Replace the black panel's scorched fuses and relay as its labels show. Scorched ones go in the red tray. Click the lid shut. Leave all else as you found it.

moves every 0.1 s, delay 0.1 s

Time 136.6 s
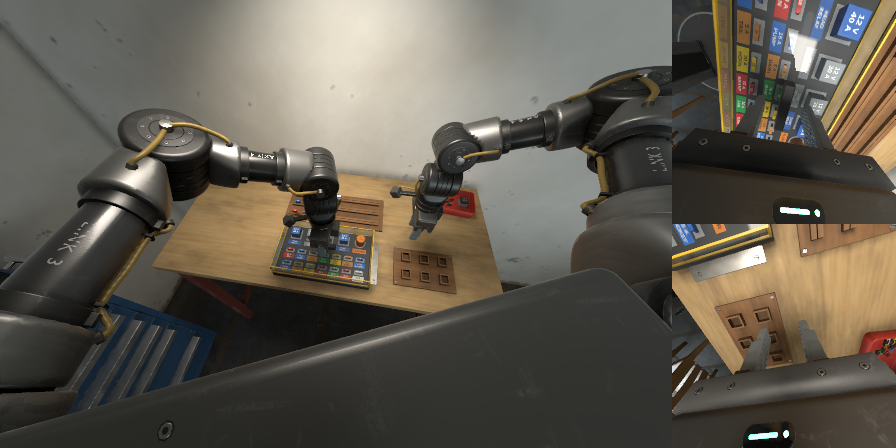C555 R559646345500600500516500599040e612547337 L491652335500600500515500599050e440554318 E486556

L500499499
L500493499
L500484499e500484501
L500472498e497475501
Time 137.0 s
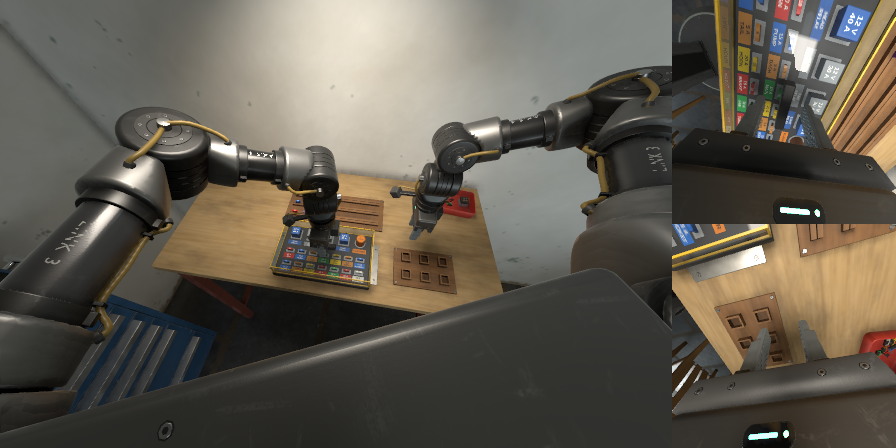C555 R559646345500600500516500599040e612547337 L491650335500600500515500599050e440553318 E486556

L499462494e493470500
L498458487
L497459483
L497469484
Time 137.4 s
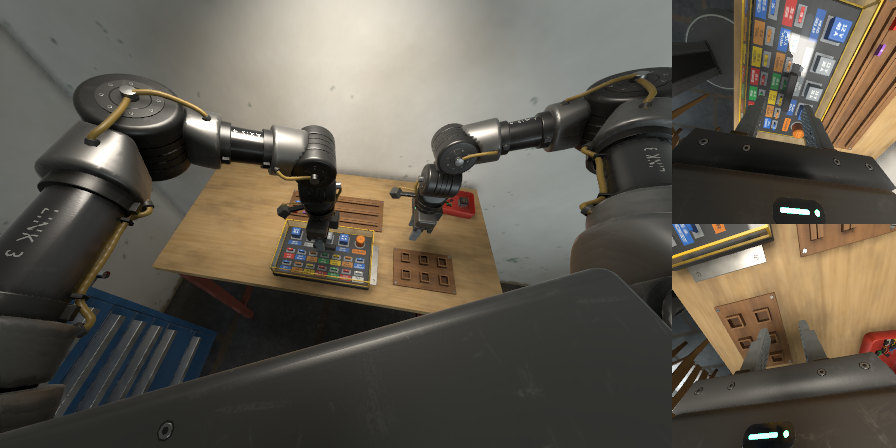C555 R559647345500600500516500599040e611548337 L491635331500600500515500599050e436541318 E486556

L497479488e497480497
L499490493
hold
hold
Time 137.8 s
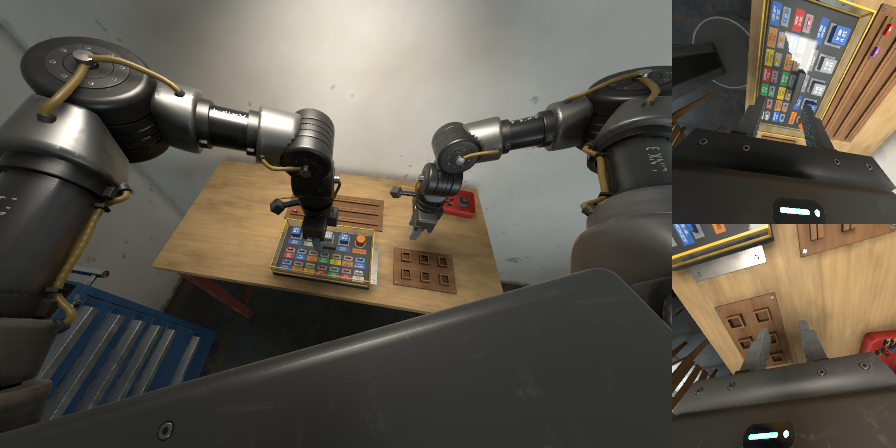C555 R559646345500600500516500599040e612547337 L490628327500600500515500599050e435535317 E486556

L499500500
L499500500
hold
hold
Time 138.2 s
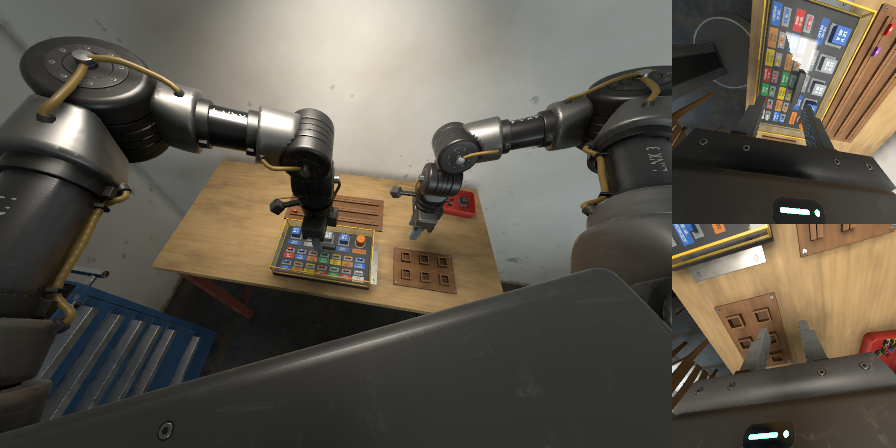C555 R559646345500600500516500599040e612547337 L490628328500600500515500599050e435535317 E486556

hold
hold
hold
hold
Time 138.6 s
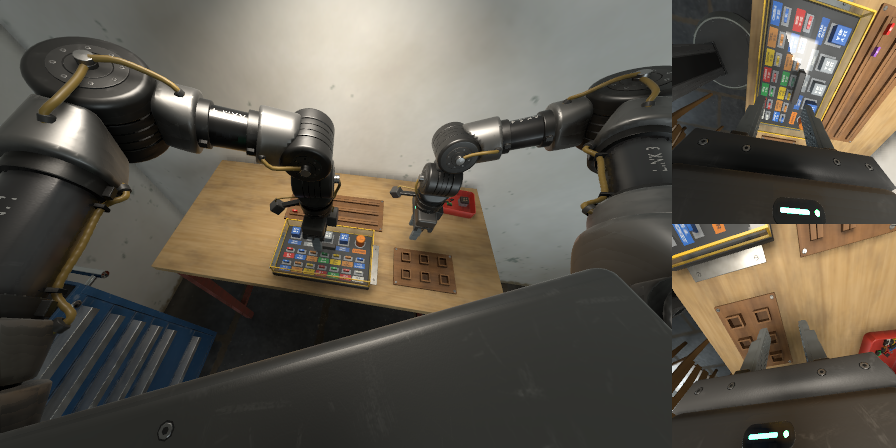C555 R559646345500600500516500599040e612547337 L490628328500600500515500599050e435535317 E486556

hold
hold
hold
hold
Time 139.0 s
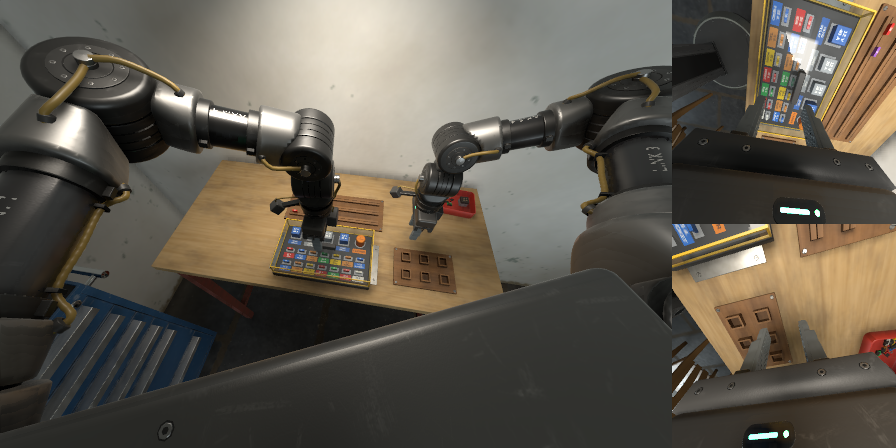C555 R559646345500600500516500599040e612547337 L490628328500600500515500599050e435535317 E486556

done
